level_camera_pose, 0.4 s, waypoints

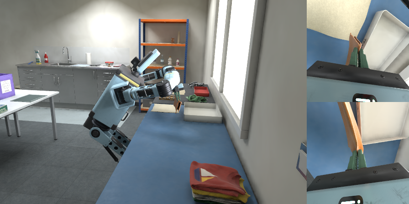R 213 478 1801, 24 97 1, 97 -24 0, 4. L 209 480 2025, 25 97 0, 97 -25 2, 4. Base. Camera 662, 0 27 96, 100 -2 0
R553619700524597501597476500004 L552620756525597500597475502004 B500500500

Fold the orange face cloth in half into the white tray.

R553619700524597501597476501000 L552620756525597501597475502000
